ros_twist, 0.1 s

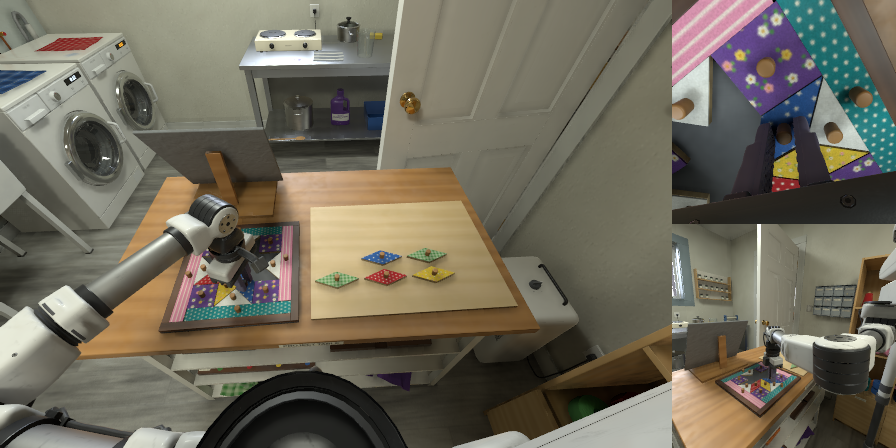R 641 90 850, 0 0 -100, -83 55 0, 18. Base. Camera 246 -22 1433, 65 -19 -74, -28 -96 0

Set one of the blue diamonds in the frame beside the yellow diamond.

twist: {linear: {x: 0.000, y: 0.000, z: 0.000}, angular: {x: 0.00, y: 0.00, z: 0.00}}
gripper: {position: 0.029}
cmd_vel: {linear: {x: 0.000, y: 0.000}, angular: {z: 0.00}}
